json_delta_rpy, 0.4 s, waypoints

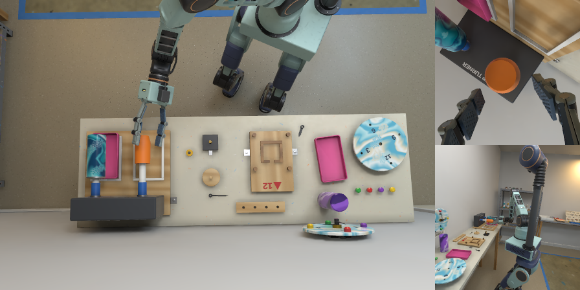R 579 -222 992, 96 21 -21, -29 59 -75, 76. Camera 614 37 2048, -10 -4 -99, -40 92 0

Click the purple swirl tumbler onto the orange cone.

{"arm": {"position": {"x": -32.8, "y": 84.2, "z": 29.3}, "rotation": {"roll": -14.7, "pitch": 4.9, "yaw": 19.3}, "grip": 0.62}}
